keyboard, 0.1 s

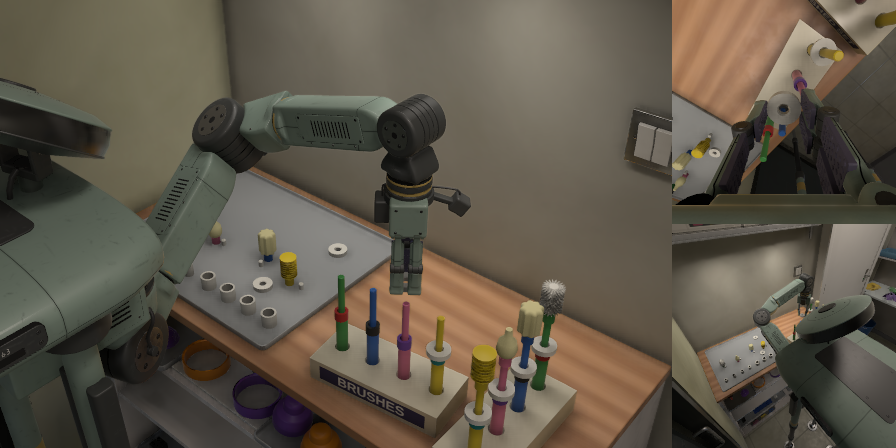R 89 770 985, 0 100 0, -7 0 -100, 35. Base. Camera 993, -1 57 82, 100 2 0

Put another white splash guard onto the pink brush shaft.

> a1 f2 s6 x5
